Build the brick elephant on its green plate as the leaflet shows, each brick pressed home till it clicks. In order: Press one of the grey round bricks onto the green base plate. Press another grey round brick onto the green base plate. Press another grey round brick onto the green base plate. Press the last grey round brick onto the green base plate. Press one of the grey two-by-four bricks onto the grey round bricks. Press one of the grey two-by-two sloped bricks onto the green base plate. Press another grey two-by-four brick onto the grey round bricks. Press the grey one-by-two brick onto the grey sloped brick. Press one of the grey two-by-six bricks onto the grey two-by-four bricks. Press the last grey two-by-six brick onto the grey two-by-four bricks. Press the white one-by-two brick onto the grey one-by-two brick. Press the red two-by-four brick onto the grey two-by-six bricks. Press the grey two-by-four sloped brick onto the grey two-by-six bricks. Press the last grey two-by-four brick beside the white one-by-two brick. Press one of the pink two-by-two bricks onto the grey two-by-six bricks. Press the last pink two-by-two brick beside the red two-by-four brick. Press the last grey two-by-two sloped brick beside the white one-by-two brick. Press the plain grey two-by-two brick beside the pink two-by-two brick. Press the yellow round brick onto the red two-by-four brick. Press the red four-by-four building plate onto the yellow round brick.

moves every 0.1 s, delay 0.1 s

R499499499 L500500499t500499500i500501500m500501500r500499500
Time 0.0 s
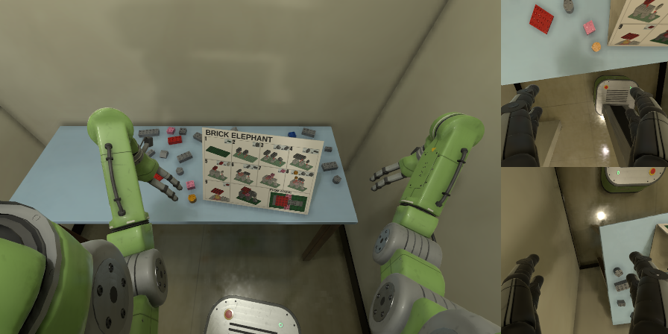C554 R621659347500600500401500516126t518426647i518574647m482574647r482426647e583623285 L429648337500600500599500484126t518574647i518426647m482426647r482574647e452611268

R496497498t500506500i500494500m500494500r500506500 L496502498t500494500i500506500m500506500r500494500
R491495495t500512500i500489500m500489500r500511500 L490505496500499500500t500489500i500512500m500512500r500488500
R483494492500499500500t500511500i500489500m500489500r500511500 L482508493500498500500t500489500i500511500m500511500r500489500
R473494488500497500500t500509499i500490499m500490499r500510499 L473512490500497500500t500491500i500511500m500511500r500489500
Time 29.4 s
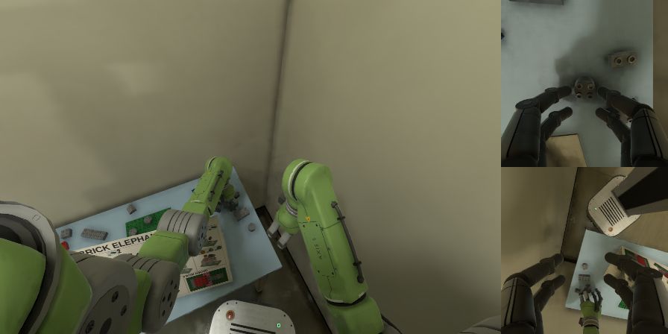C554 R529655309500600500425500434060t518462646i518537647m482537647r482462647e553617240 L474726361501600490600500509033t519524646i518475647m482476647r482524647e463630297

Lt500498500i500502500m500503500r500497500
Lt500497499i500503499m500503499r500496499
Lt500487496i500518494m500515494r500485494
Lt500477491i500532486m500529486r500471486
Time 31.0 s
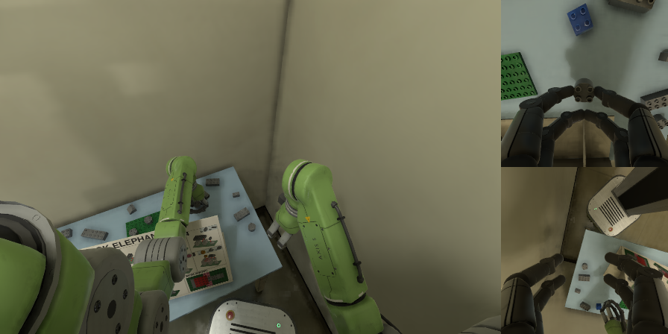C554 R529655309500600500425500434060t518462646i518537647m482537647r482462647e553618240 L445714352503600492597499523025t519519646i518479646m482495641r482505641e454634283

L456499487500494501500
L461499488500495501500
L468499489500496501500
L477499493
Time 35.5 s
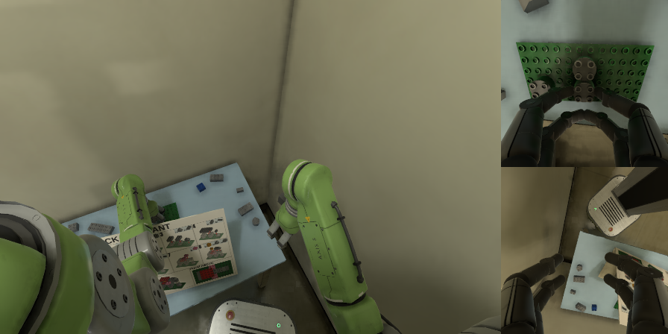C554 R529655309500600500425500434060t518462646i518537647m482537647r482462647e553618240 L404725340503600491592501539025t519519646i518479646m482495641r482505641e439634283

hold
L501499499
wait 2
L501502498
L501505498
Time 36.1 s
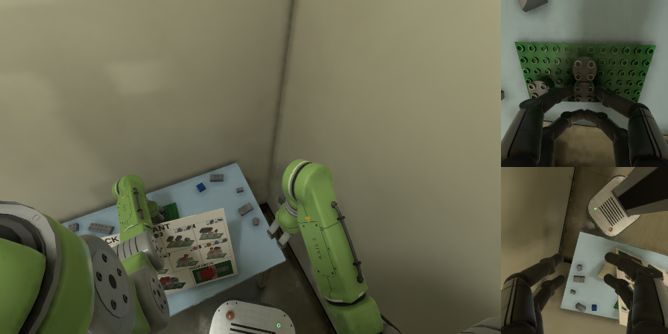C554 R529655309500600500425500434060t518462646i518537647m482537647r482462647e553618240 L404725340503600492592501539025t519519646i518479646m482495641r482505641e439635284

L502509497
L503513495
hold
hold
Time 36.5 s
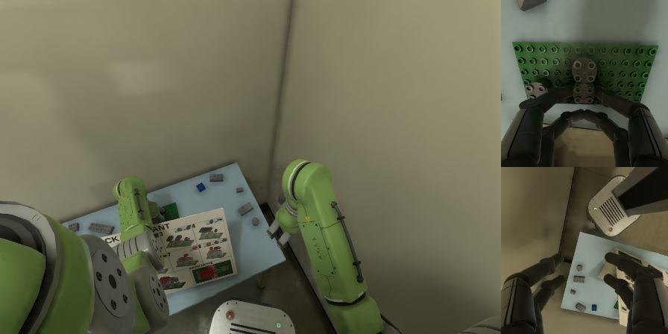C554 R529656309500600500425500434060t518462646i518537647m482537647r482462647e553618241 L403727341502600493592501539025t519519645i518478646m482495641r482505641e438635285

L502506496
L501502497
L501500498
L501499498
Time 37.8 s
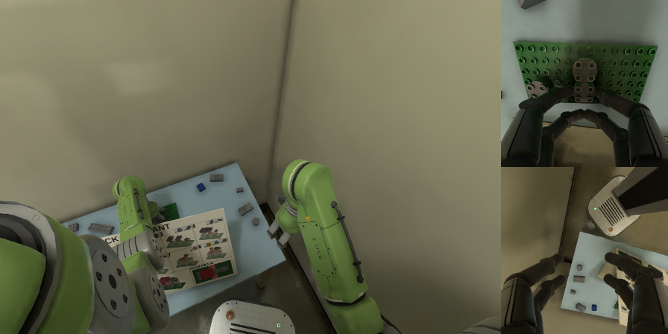C554 R529655309500600500425500434060t518462646i518537647m482537647r482462647e553618240 L404726340503600492592501540028t519521646i518478647m482494642r482506642e439635284

L501499499t500501500i500498500m500498500r500502500
L501497500t500505500i500495500m500492501r500508501
L501494500t500512500i500488500m500480503r500519503
L503490499t500516500i500484500m500474504r500525504
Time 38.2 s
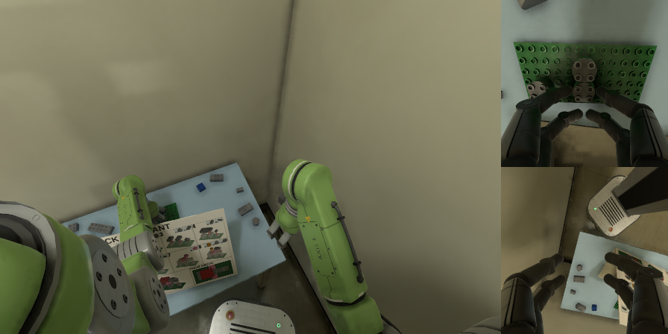C554 R529655309500600500425500434060t518462646i518537647m482537647r482462647e553618240 L404725340503600492592501539037t519525646i518473646m482488642r482512642e439635284

L508486498t500513500i500487500m500477503r500523503
L518483499500502500500t500506501i500494500m500485502r500515502
L530481499500505500500r500508501
L541483499500509500500
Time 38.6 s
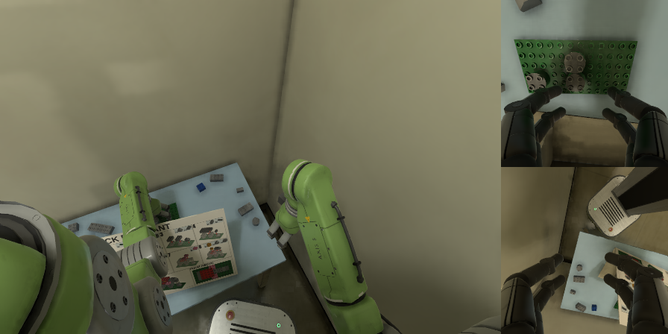C554 R529655309500600500425500434060t518462646i518537647m482537647r482462647e554618240 L409719340502600492593501537065t519540647i518460646m482462646r482537646e442635281

L550486499500512500500m500498500r500502500
L553491499500513499500
L555494499500513499500
L555497498500514499500e513503490
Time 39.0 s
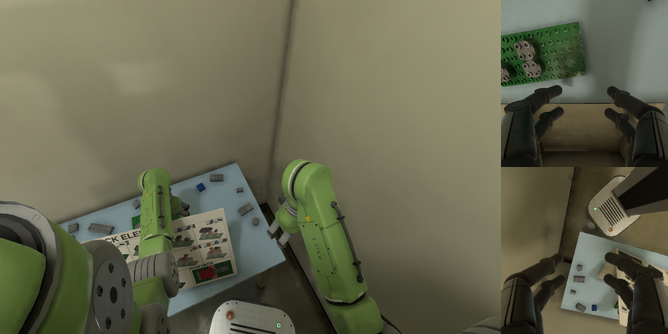C554 R529656309500600500425500434060t518462646i518537647m482537647r482462647e553618240 L430714340500600492598501520064t519540647i518460646m482460647r482540647e450635274

L555498499500514499500e512503493
L555499499499513499500e510501496
L555500499499513499500e510500500
L555501499500514499500e510500502
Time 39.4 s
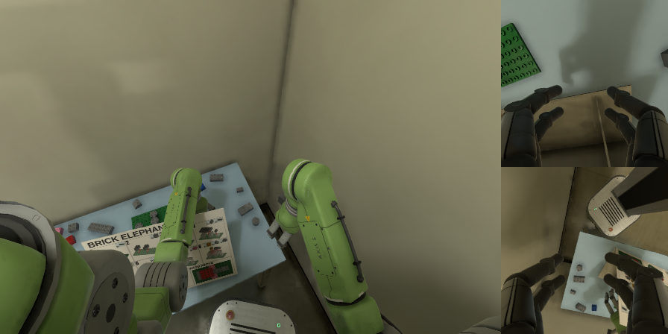C554 R529655309500600500425500434060t518462646i518537647m482537647r482462647e553617240 L454713341498600492600502500064t519540647i518460646m482460647r482540647e456635270

L555501499500514498500e510499504
L555501499500513498500e511498508
L555502499500513499500e514498511
L554503499499514499500e516498514
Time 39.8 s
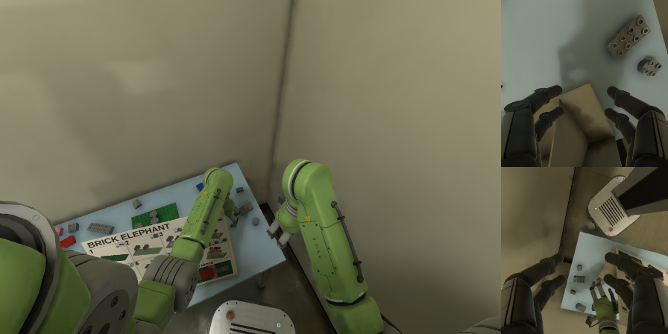C554 R529655309500600500425500434060t518462646i518537647m482537647r482462647e553617240 L478713341497600492598501479064t519540647i518460646m482460647r482540647e460635272

L553504499499513499500
L547505499500511499500
L539507499500509499500
L527508499500506499500
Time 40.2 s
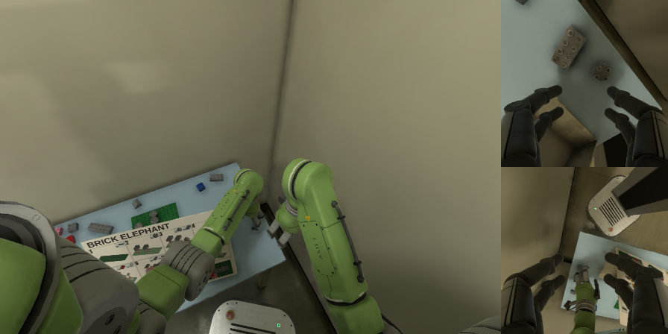C554 R529655309500600500425500434060t518462646i518537647m482537647r482462647e553617240 L499715341495600492592501462064t519540647i518460646m482460647r482540647e468633278

L516507499
L506504499
L501501500
hold
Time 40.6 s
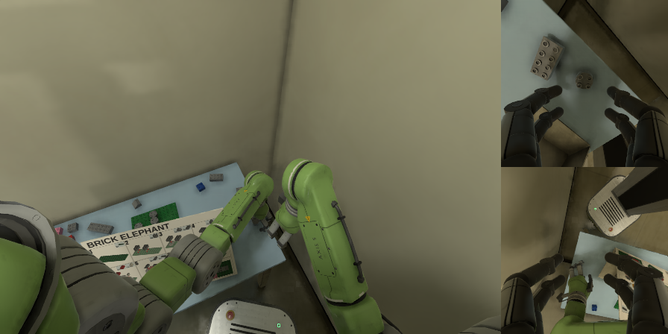C554 R529655309500600500425500434060t518462646i518537647m482537647r482462647e553617240 L505718341495600492591501459064t519540647i518460646m482460647r482540647e472633281

hold
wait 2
L499499499
hold
hold
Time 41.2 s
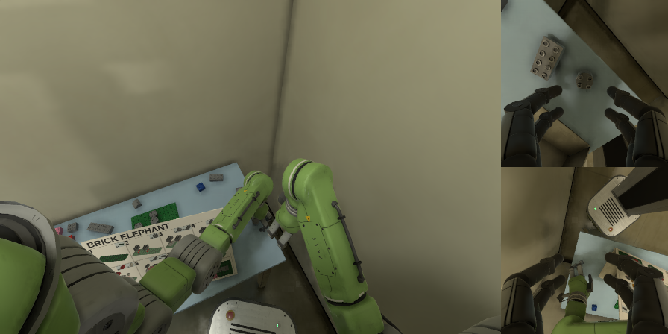C554 R529655309500600500425500434060t518462646i518537647m482537647r482462647e553617240 L505718341496600492591501459064t519540647i518460646m482460647r482540647e472633281

hold
L499506500500505499500t500494499i500506500m500506500r500494500
L499513501500509499500t500489499i500511500m500511500r500489500
L499517501500507500500t500488500i500512500m500512500r500488500
L500517501500504500500t500488500i500512500m500512500r500488500
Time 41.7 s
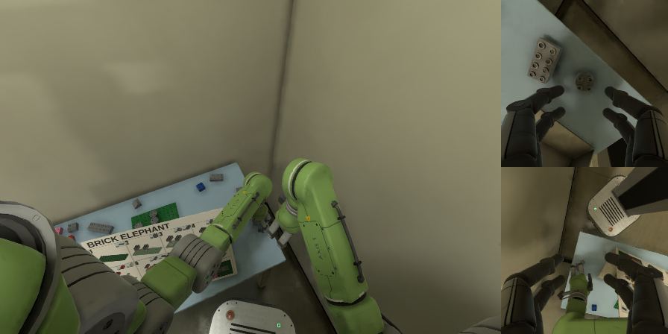C554 R529655309500600500425500434060t518462646i518537647m482537647r482462647e553617240 L505721341496600492588500453054t519534646i518465647m482465647r482535647e472633282

L500513500t500489500i500512500m500512500r500488500
L499507499t500496499i500506499m500506499r500494499
L499503499t500488496i500518494m500518494r500482494
Lt500479492i500530487m500529487r500471487
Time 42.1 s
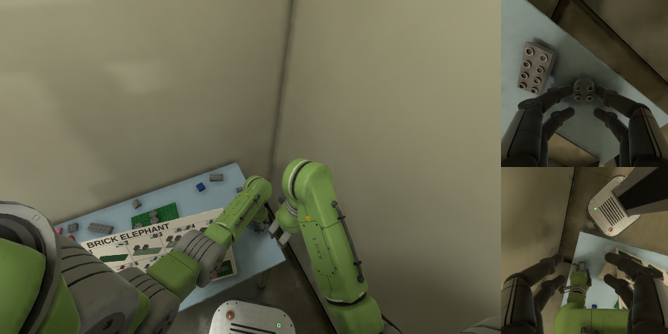C554 R529655309500600500425500434060t518462646i518537647m482537647r482462647e553617240 L505727341496600492586500450029t519522646i518477647m482478646r482522646e473634284

Lt500474488i500536482m500532483r500468483
Lm500519489r500481489
L500498499t500474489i500536483m500518491r500482491
L498493499t500474488i500538481m500519490r500481490
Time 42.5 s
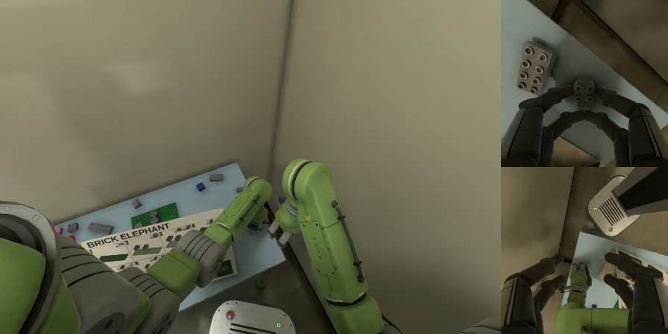C554 R529655309500600500425500434060t518462646i518537647m482537647r482462647e553617240 L505727342496600492586500450025t519520646i518478646m482495640r482505640e473634285

L494487500
L487484500500503500500m500520489r500480489
R499499498 L481483500500506499500
L475485501500510499500
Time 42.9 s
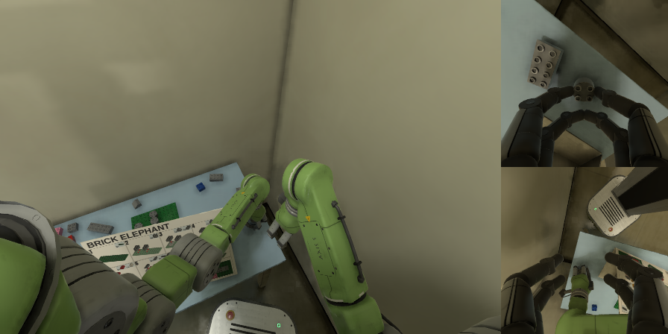C554 R529655309500600500425500434060t518462646i518537647m482537647r482462647e553617240 L502722342496600492585500448025t519519646i518478646m482495641r482505641e471634282

L472487501500514499500
L470490501500517499500
L468491502501518499500
L467493502501518500500
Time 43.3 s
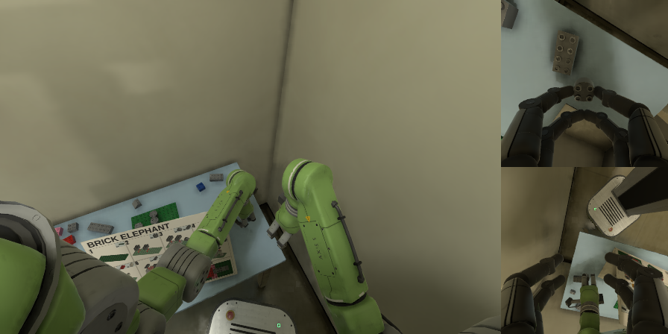C554 R529655309500600500425500434060t518462646i518537647m482537647r482462647e553617240 L490717342497600494573498432025t519519646i518478646m482495641r482505641e465635277

L467494501501518500500
L467496501500518500500
L466497501500518500500
L467497501501518500500
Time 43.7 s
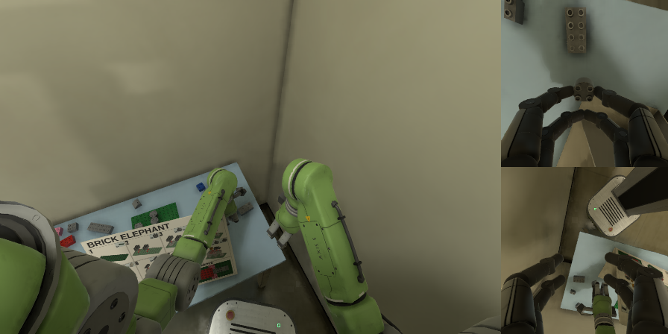C554 R529655309500600500425500434060t518462646i518537647m482537647r482462647e553617240 L476714343496600496552498415025t519519646i518478646m482495641r482505641e461636272

L467498501501519500500
L466498502501519500500
L466499502501518500500
L467499501500518500500
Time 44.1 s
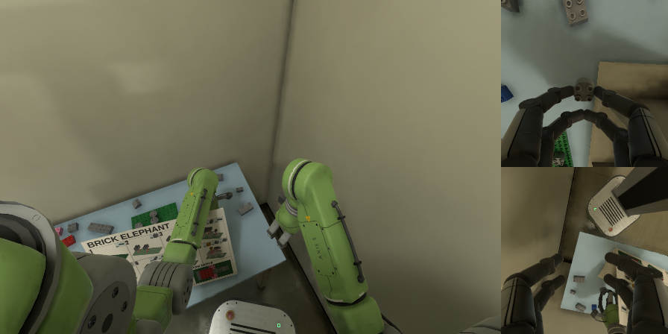C554 R529655309500600500425500434060t518462646i518537647m482537647r482462647e553617240 L461713344497600498526499403025t519519646i518478646m482495641r482505641e458637270

L467499501500518500500
L467499501501518501500
L467499501501518501500
L466499502501518501500
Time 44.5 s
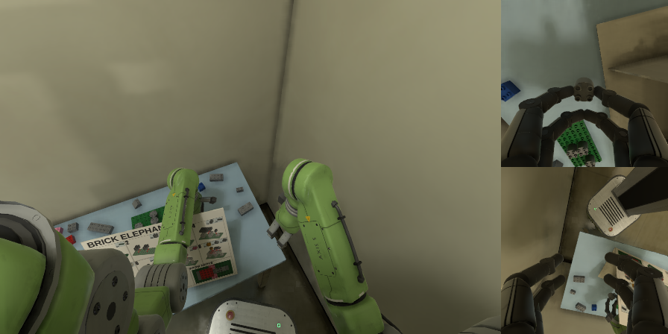C554 R529655309500600500425500434060t518462646i518537647m482537647r482462647e553617240 L446713345497600499499499400025t519519646i518478646m482495641r482505641e455638269

L466500502501518501500
L467500501501518501500
L467499501501518501500
L467500501501518501500
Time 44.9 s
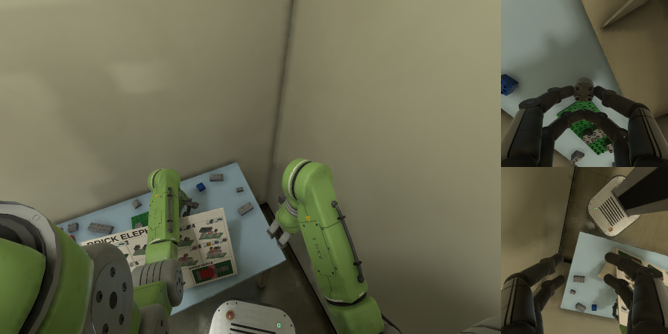C554 R529655309500600500425500434060t518462646i518537647m482537647r482462647e553617240 L431714346497600502472501404025t519519646i518478646m482495641r482505641e452638271

L467500501501519501500
L467500501501519501500
L467500502501518501500
L467500502501518501500
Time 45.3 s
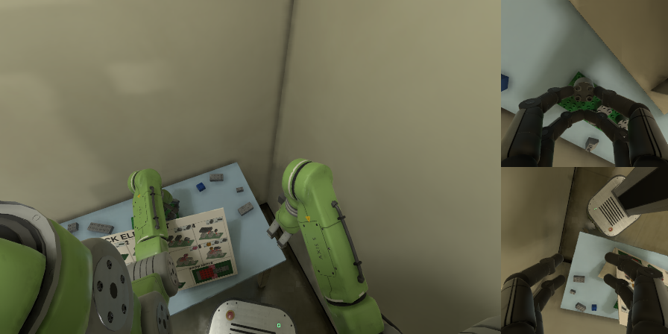C554 R529655309500600500425500434060t518462646i518537647m482537647r482462647e553617240 L417714347497600504446502416025t519519646i518478646m482495641r482505641e448638274

L468501501500518502500
L467501501501518502500
L467502501501518501500
L468502501501518502500
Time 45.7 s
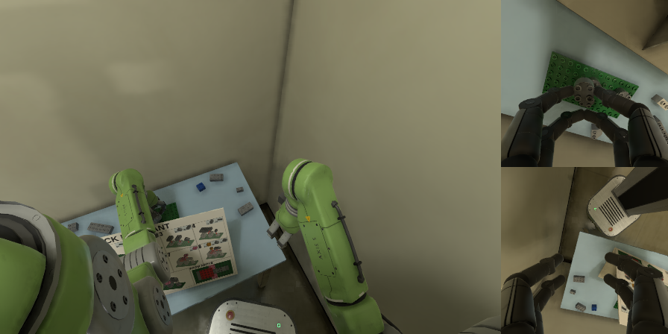C554 R529655309500600500425500434060t518462646i518537647m482537647r482462647e553617240 L402715348497600506425502434025t519519646i518478646m482495641r482505641e442637279

L469502501501517502500
L472503501501515502500
L476504501501512502500
L482505500500507501500
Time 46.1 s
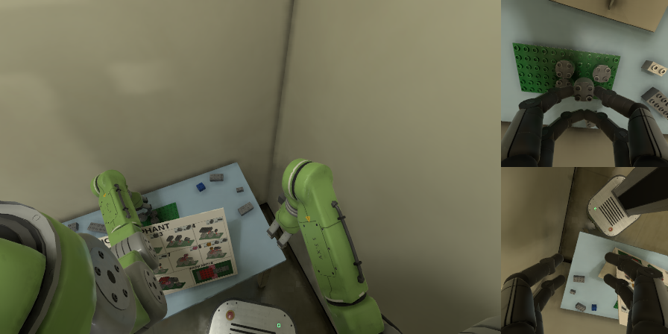C554 R529655309500600500425500434060t518462646i518537647m482537647r482462647e553617240 L388716348497600507411501455025t519519646i518478646m482495641r482505641e435635284

L488505500
L494503499
hold
hold
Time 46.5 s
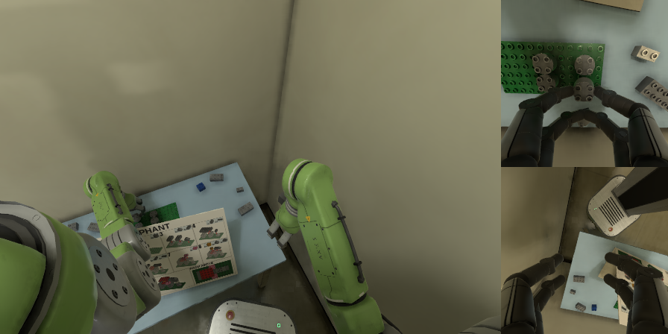C554 R529655309500600500425500434060t518462646i518537647m482537647r482462647e554617240 L382719349497600508408500461025t519519646i518478646m482495641r482505641e430633287

hold
hold
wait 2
L502499499
hold
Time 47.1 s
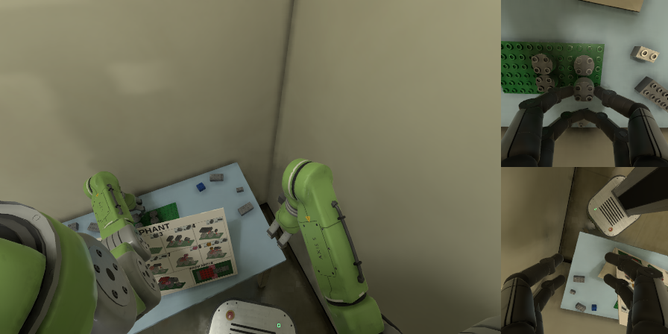C554 R529655309500600500425500434060t518462646i518537647m482537647r482462647e554617240 L382719349497600508408500461025t519519646i518478646m482495641r482505641e430633286

hold
hold
L499505501501499501500
L499510501
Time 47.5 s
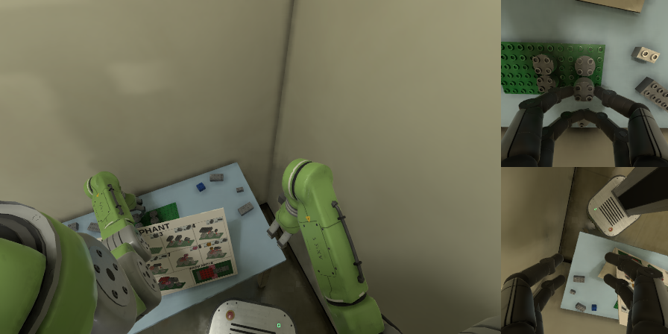C554 R529655309500600500425500434060t518462646i518537647m482537647r482462647e553617240 L382719349497600508408500460025t519519646i518478646m482495641r482505641e431633286

L501510499
L501507499
L501506498
L501503499
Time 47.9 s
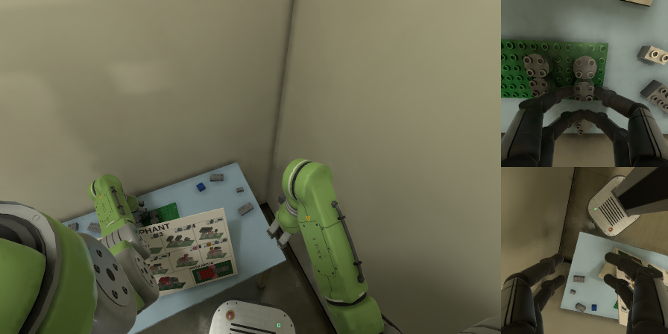C554 R529655309500600500425500434060t518462646i518537647m482537647r482462647e554617240 L382724349496600508408500460025t519519646i518478646m482495641r482505641e430633287

L501500499501499500500
L501499499
hold
hold
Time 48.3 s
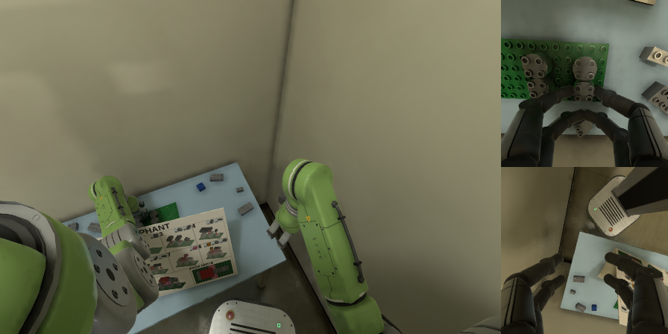C554 R529655309500600500425500434060t518462646i518537647m482537647r482462647e553617240 L382725349496600509409500459025t519519646i518478646m482495641r482505641e430634287

L501502499
L501505498
L502509497
L503513496
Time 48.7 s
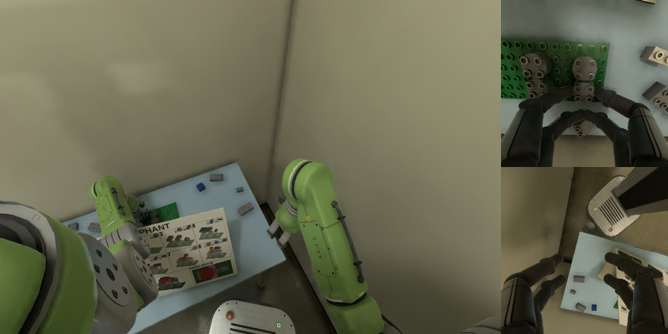C554 R529655309500600500425500434060t518462646i518537647m482537647r482462647e553617240 L382725349496600509409500459025t519519646i518478646m482495641r482505641e429633288

L503511496
L503510496
L502507497
L502503498
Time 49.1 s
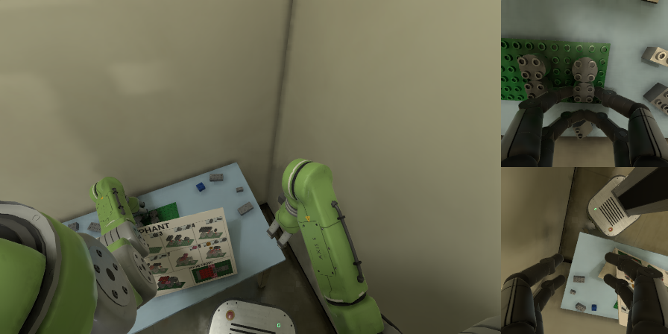C554 R529655309500600500425500434060t518462646i518537647m482537647r482462647e553617241 L381726350496599509409500459025t519519645i518478645m482495641r482505641e428633289

L501501498
L501499498
L501499498
hold
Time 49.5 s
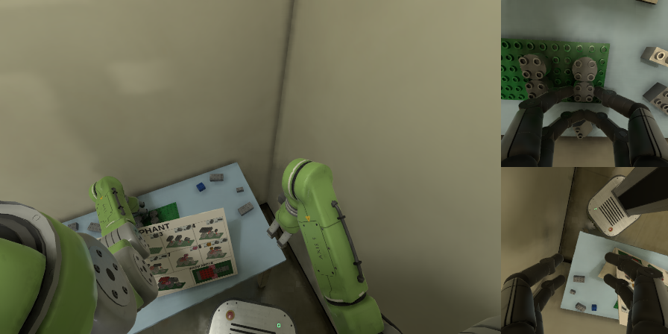C554 R529655309500600500425500434060t518462646i518537647m482537647r482462647e554617240 L382725349496600509409500459025t519519645i518478646m482495641r482505641e430633288

hold
L501499499t500486495i500521493m500511495r500489495
Lt500499500i500501500m500501500r500499500
Lt500501500i500499500m500499500r500501500
L500499499t500501500i500499500m500499500r500501500
L500497499t500501499i500499499m500499499r500501499
